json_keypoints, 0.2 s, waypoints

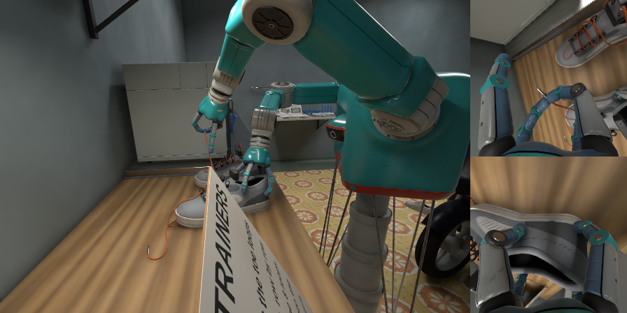R 369 195 58, 8 39 -92, -99 14 -3, 84, tips 0 -51 123, 55 0 123, 0 46 123, -58 0 123. L 532 165 221, 52 -25 -82, -65 -73 -19, 0, tips 0 6 111, 76 0 122, 0 -7 111, -80 0 121. Base. Camera 207 803 364, 31 -90 -30, -95 -32 -3
{"right": {"points": [359.4, 148.3, 168.0, 420.6, 187.6, 59.4, 317.9, 202.1, 56.2], "thumb": [0.0, -50.9, 122.9], "index": [55.3, 0.0, 123.0], "middle": [0.0, 46.3, 123.3], "ring": [-58.1, 0.0, 123.4]}, "left": {"points": [469.5, 194.2, 319.0, 525.2, 157.3, 218.8, 538.3, 172.0, 222.6], "thumb": [0.0, 5.7, 110.7], "index": [75.5, 0.0, 122.0], "middle": [0.0, -6.7, 110.6], "ring": [-80.0, 0.0, 120.6]}, "base": [0.0, 0.0, 0.000]}

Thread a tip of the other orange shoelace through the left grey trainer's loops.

{"right": {"points": [360.6, 147.6, 164.6, 413.9, 188.5, 55.7, 325.8, 201.3, 53.8], "thumb": [1.0, -16.9, 115.9], "index": [6.3, -3.0, 110.0], "middle": [12.0, 3.3, 108.3], "ring": [-22.9, -3.0, 119.5]}, "left": {"points": [458.7, 184.5, 358.3, 534.5, 146.1, 273.0, 545.7, 161.8, 278.2], "thumb": [0.0, -1.5, 105.3], "index": [75.8, 0.0, 121.4], "middle": [0.0, 5.2, 100.7], "ring": [-84.5, 0.0, 117.5]}, "base": [0.2, 0.0, 0.000]}
